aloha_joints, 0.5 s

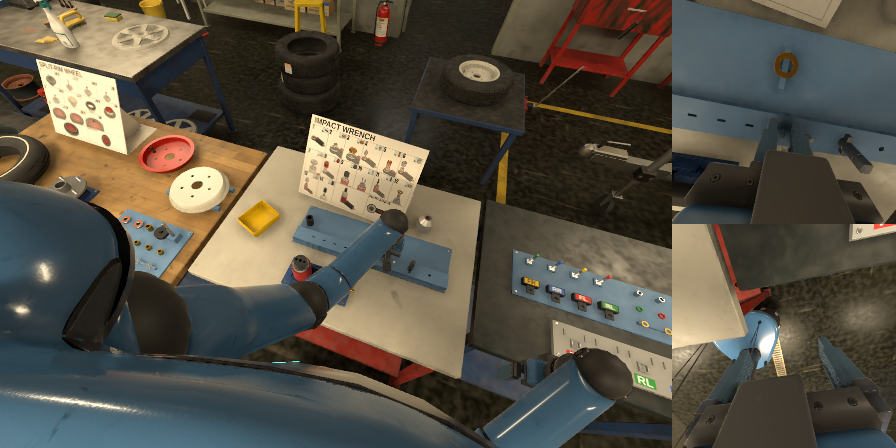R joints 36 -12 124 0 -112 -36, 292 -366 976, 0 0 -100, 0 -100 0, 94. L joints -23 23 65 -3 -84 24, 551 29 889, 10 0 -99, 1 -100 0, 20. Torso joints 810. Base. Camera 90 35 1724, 52 18 -83, 34 -94 1
[-0.406, 0.402, 1.142, -0.047, -1.458, 0.414, 0.21, 0.630, -0.216, 2.166, 0.003, -1.956, -0.629, 1.00, 0.810, 0.000, 0.000, 0.000]

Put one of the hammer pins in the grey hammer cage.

[-0.406, 0.399, 1.148, -0.047, -1.460, 0.414, 0.00, 0.630, -0.216, 2.166, 0.003, -1.956, -0.629, 1.00, 0.810, 0.000, 0.000, 0.000]
